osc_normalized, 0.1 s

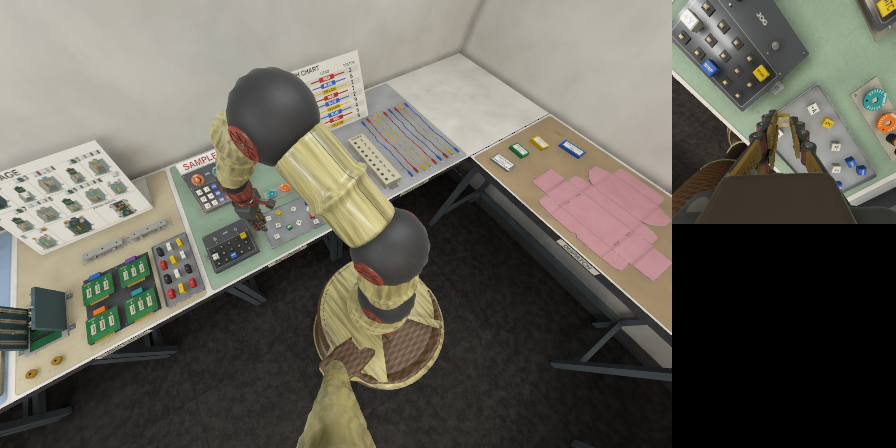R 519 126 85, 0 -1 -100, 72 -69 1, 19. Camera 27 154 882, 35 -28 -89, -62 -79 0

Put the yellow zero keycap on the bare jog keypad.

[0.001, 0.086, 0.000, -0.003, -0.003, -0.235, 0.79]
